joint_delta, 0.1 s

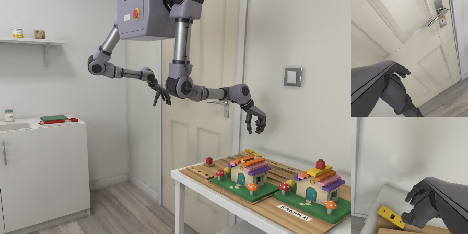R joints -6 -7 92 -21 -52 23, 443 -259 928, 0 0 -100, 95 -31 0, 26, tips 15 26 124, 22 68 125, 5 68 125, -11 40 66, -27 38 59. L joints -32 33 119 15 -48 21, 329 387 997, 0 1 -100, -100 0 0, 96, tips 15 12 123, 26 -105 124, 5 -106 125, -16 -106 122, -40 -102 103. Torso joints 680. Base. Camera -639 -1057 1237, 59 79 -18, 80 -60 1

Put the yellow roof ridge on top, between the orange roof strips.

R506506442489548526501t500500500i500501500m500500500r500500500l500500500
